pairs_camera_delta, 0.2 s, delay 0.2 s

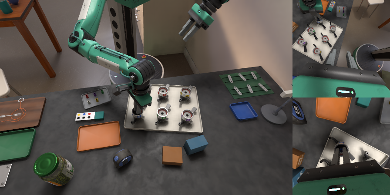R -38 52 696, -11 67 74, -54 -66 52, 11. L 169 -277 713, -58 62 53, -28 -76 59, 35. Camera 655, 0 -61 -79

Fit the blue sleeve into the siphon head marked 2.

R: position x=+0 y=+5 z=+7 grip=-11 | L: position x=+0 y=+0 z=+0
